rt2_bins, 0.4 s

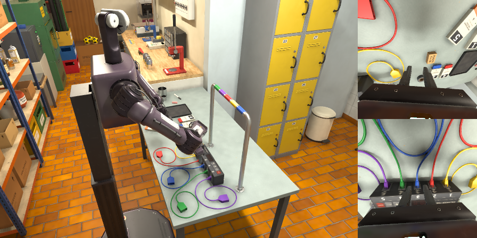R 450 -10 861, 21 7 -98, -8 100 5, 30. L 366 330 885, 36 27 -89, 1 95 30, 30. Base. Camera 25 -1089 1873, 23 82 -53, 96 -29 -3

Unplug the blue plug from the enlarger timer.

0 132 131 127 119 140 114 185 152 88 141 78 170 129 185 128 128 128
